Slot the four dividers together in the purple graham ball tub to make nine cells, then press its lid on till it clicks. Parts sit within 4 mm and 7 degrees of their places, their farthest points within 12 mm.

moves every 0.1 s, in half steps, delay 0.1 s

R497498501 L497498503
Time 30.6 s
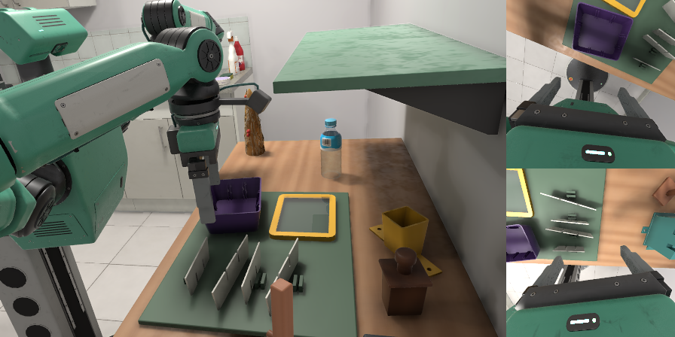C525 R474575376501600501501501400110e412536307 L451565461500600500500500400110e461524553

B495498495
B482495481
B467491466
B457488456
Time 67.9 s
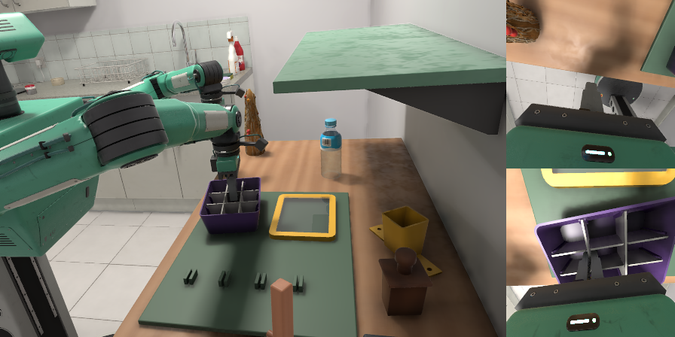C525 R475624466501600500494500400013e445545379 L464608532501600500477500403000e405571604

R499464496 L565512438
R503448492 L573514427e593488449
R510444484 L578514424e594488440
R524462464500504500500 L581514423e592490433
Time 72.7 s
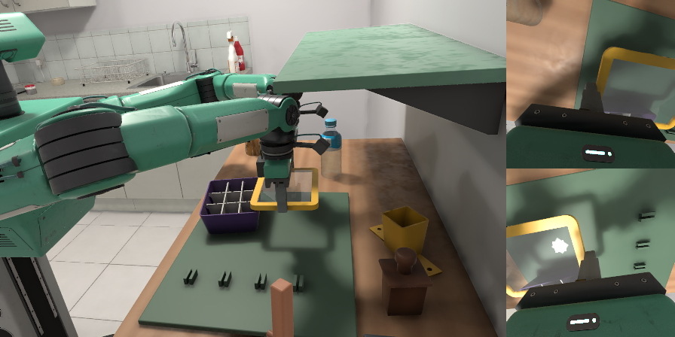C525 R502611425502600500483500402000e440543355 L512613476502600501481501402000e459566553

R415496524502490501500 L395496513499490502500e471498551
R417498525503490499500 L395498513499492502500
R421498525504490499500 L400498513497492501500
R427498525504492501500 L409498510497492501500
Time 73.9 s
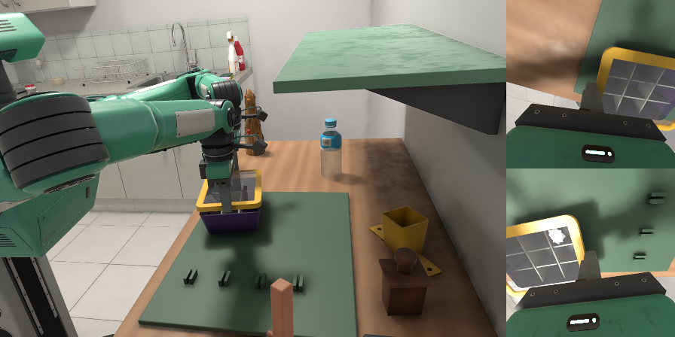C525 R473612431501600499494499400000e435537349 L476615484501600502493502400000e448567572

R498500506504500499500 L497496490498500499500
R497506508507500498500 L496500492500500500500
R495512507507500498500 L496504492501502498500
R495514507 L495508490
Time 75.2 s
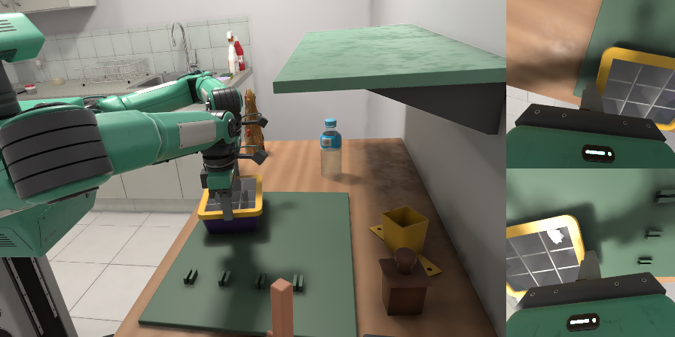C525 R473618432501600501494501400000e436541348 L476619484502600503493503400000e449568571

R496498501 L497496497
R495496496 L497494501
R498488495500500500500 L497488503496500501500e494490506
R499480497 L497482501496498501500e493488508
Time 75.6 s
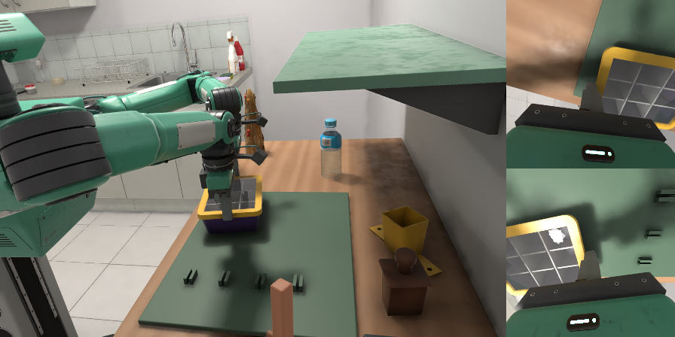C525 R473617431501600502494502400000e435541347 L476618484501600502493502400000e448568572

R500484511498498499500 L498484489e504494495
R501494522 L498494476
R500502517 L499504478
R499510504 L499510491
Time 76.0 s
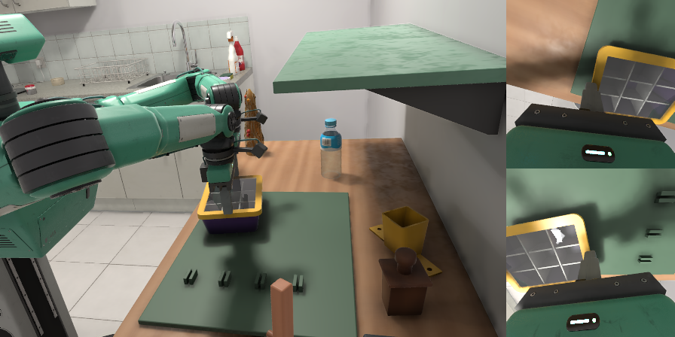C525 R474615434502600501495501400000e436540349 L476617481501600500493501400000e449567571

R496512499 L496512499
R496516499 L496518499
R496520499 L496520499
R496520499 L496520499
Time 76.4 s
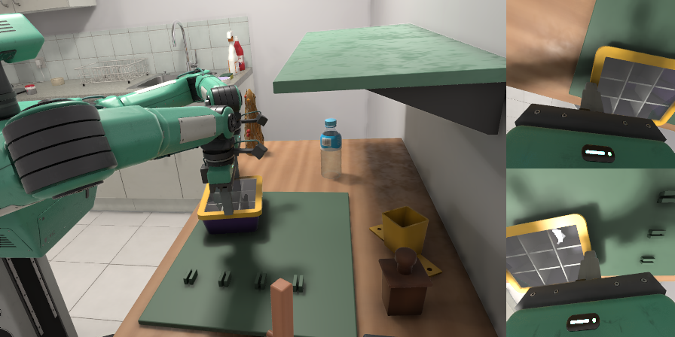C525 R474616434502600501495501400000e436540350 L476617481502600500494500400000e449567570

hold
hold
R496512499e503500503 L496512499
R496502499 L496502499
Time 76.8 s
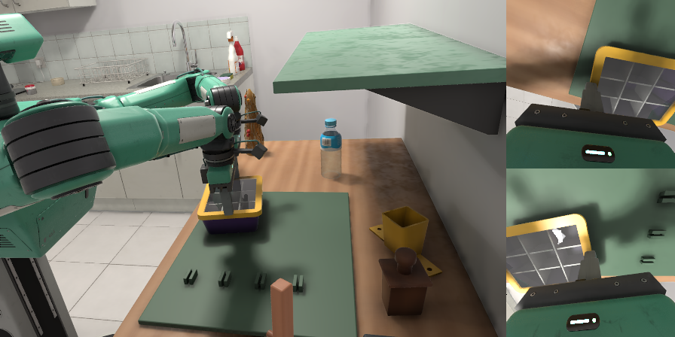C525 R474616434502600501495501400000e436541350 L476617481502600500494501400000e449567570

R496488499 L496488499
R496476499 L496476499
R496476499 L496476499
hold
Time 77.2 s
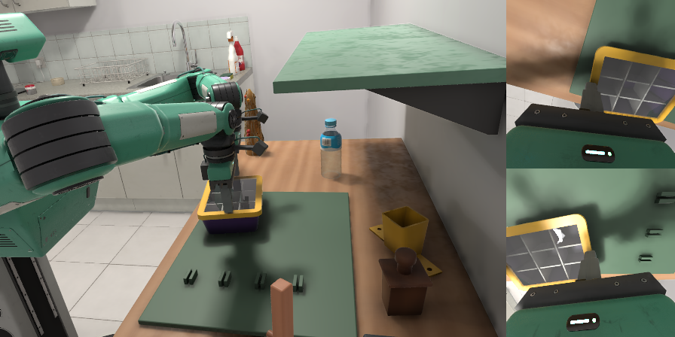C525 R474613434502600501495501400000e436539350 L477615481501600501493501400000e449566570

hold
hold
L498498499
hold
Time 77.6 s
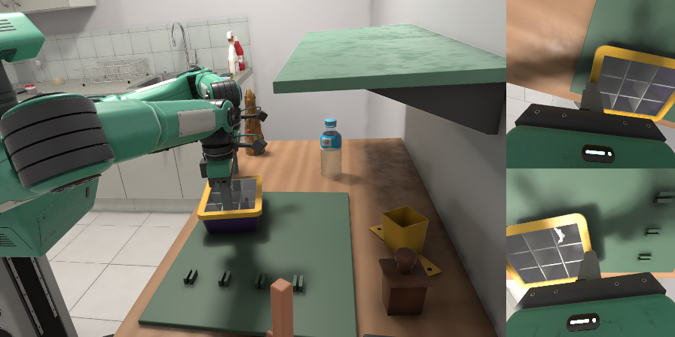C525 R474613434502600501495501400000e436538350 L476614481501600501494501400000e449566570

R497498497
hold
R499500497
hold
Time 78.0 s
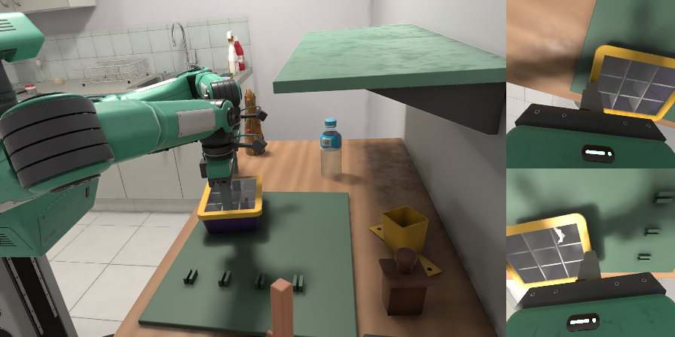C525 R474613434502600501495501400000e435538350 L476614481501600500493501400000e449565570

hold
hold
R495484490500500500540 L497486508500500500540
R497468480500500500540 L498470518500500500540
R494450468500500500540 L498450529498500499540
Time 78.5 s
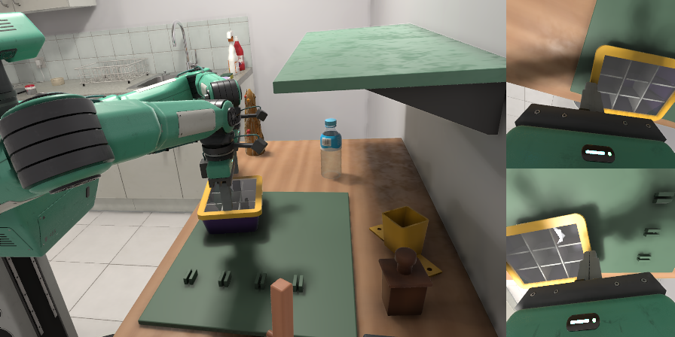C525 R474612434501600501495501400010e435538349 L476613482501600500493501400008e449565571

R495442462500500500540 L499440533500500500540
R495448466500500500540e478480477 L498448529500500500540
R496466477500500500539 L499464521500500500540
R498482487 L500480513500500500522
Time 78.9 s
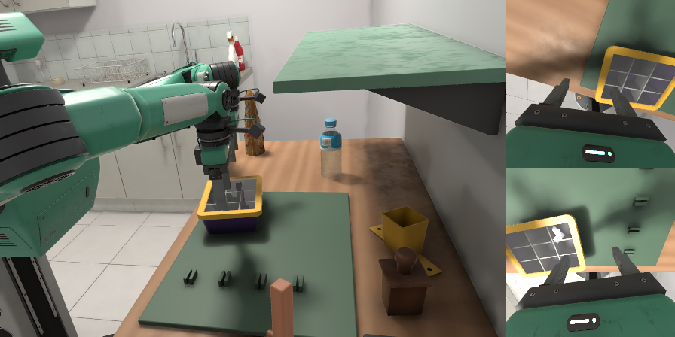C525 R473601427502600501495501400091e430534343 L477603488501600500494500400088e445562575

hold
hold
hold
hold
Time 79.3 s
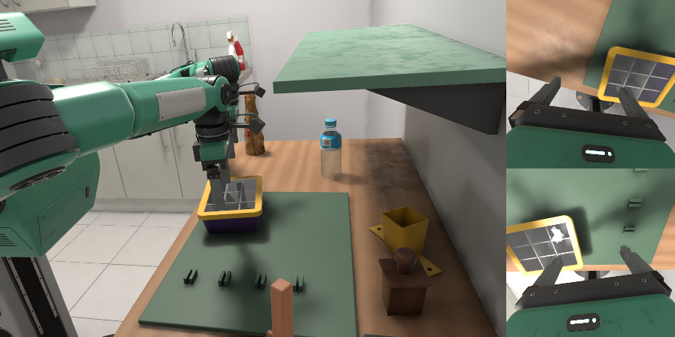C525 R473599425502600501495501400110e429533342 L477600490501600500494500400110e444561576

hold
L497498497
hold
hold
hold
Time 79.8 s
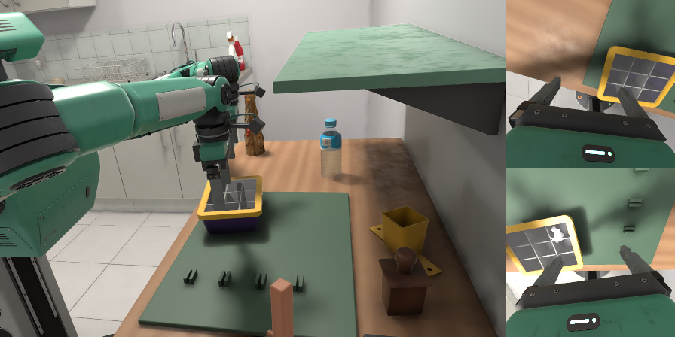C525 R473599425502600501495501400110e429533342 L477600490501600500494500400110e444561576

hold
hold
hold
hold
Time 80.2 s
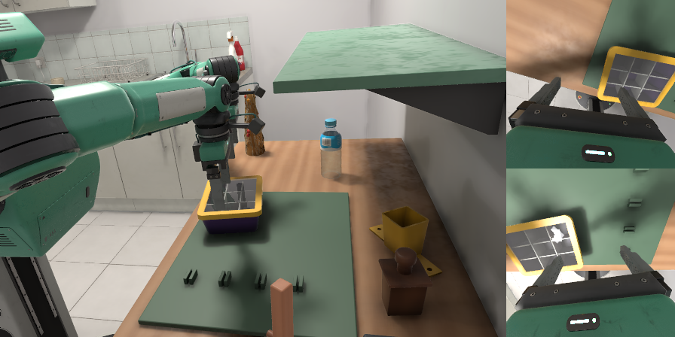C525 R473599425502600501495501400110e429533342 L477600490501600500494500400110e444561576

hold
hold
hold
hold
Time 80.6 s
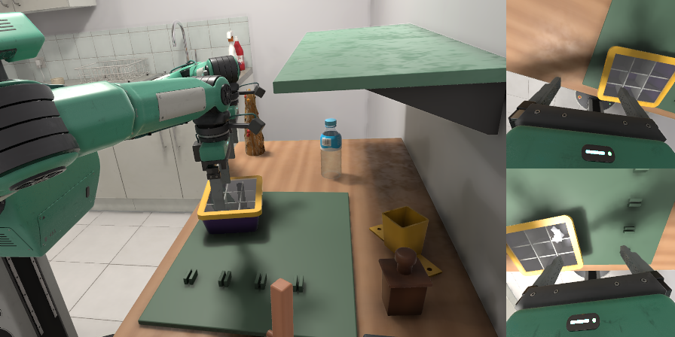C525 R473599425502600501495501400110e429533342 L477600490501600500494500400110e444561576

done
